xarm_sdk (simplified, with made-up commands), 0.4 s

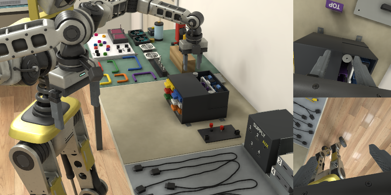R 290 -349 413, 0 0 -100, -29 -96 0, 110. L 388 503 154, 0 0 -100, 84 54 0, 48. Base. Camera 691 -1079 931, -26 82 -50, 95 31 1
right.set_servo_cartesian([289.6, -349.5, 413.0, -179.8, 0.1, -16.8])
right.set_gripper_position(850)
left.set_servo_cartesian([388.1, 502.6, 153.7, 179.8, 0.2, 122.6])
left.set_gripper_position(372)
base.move(0.0, 0.0, 0.0)

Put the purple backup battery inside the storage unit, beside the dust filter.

left.set_servo_cartesian([314.8, 552.0, 125.1, 179.7, 0.1, 121.8])
left.set_gripper_position(465)
base.move(-0.2, 0.0, 0.0)
